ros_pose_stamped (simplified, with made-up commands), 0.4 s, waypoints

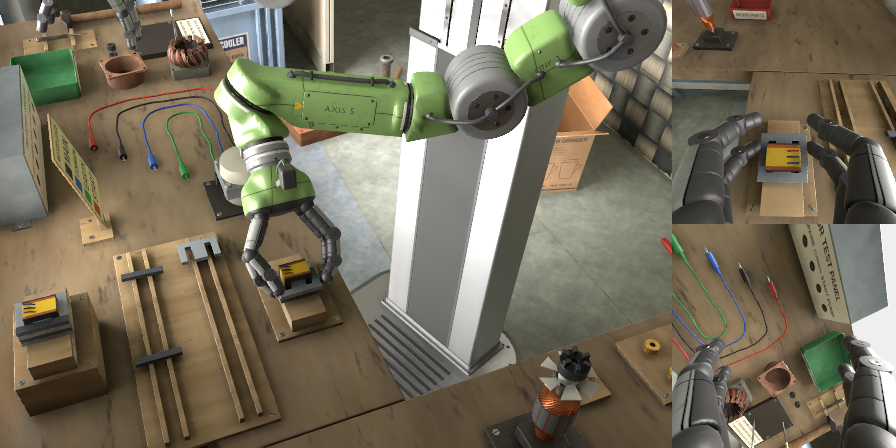R 390 -454 174, 19 -8 -98, 73 -65 20, 126, tips 18 -74 147, 18 74 147, -18 74 147, -18 -74 147. L 415 147 64, 25 70 -67, 94 -34 0, 49, tips 18 33 146, 18 -32 146, -18 -34 147, -18 34 147. Base. Camera 756 615 695, -48 -56 -68, -76 65 0
right_pose: {position: {x: 0.3903, y: -0.4542, z: 0.1742}, orientation: {x: 0.906, y: 0.410, z: 0.073, w: 0.076}}
right_gripper: {position: 0.1261}
right_thumb: {thumb_x: 0.0184, thumb_y: -0.0738, thumb_z: 0.1467}
right_index: {index_x: 0.0184, index_y: 0.0736, index_z: 0.1467}
right_middle: {middle_x: -0.0184, middle_y: 0.0736, middle_z: 0.1467}
right_ring: {ring_x: -0.0184, ring_y: -0.0736, ring_z: 0.1467}
left_pose: {position: {x: 0.4146, y: 0.1474, z: 0.0642}, orientation: {x: -0.747, y: -0.527, z: -0.332, w: 0.232}}
left_gripper: {position: 0.0488}
left_thumb: {thumb_x: 0.0184, thumb_y: 0.0326, thumb_z: 0.1465}
left_index: {index_x: 0.0184, index_y: -0.0322, index_z: 0.1464}
left_middle: {middle_x: -0.0184, middle_y: -0.0339, middle_z: 0.1465}
left_ring: {ring_x: -0.0184, ring_y: 0.0342, ring_z: 0.1469}
base: {forward: 0.0000, left: 0.0000, turn_left: 0.000}

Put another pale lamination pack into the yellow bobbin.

right_pose: {position: {x: 0.3908, y: -0.4545, z: 0.1738}, orientation: {x: 0.905, y: 0.411, z: 0.073, w: 0.076}}
left_pose: {position: {x: 0.4122, y: 0.1421, z: 0.0626}, orientation: {x: -0.747, y: -0.527, z: -0.332, w: 0.231}}
left_gripper: {position: 0.0492}
left_thumb: {thumb_x: 0.0184, thumb_y: 0.0328, thumb_z: 0.1465}
left_index: {index_x: 0.0184, index_y: -0.0320, index_z: 0.1461}
left_middle: {middle_x: -0.0184, middle_y: -0.0188, middle_z: 0.1435}
left_ring: {ring_x: -0.0184, ring_y: 0.0187, ring_z: 0.1439}
base: {forward: 0.0001, left: 0.0000, turn_left: 0.000}
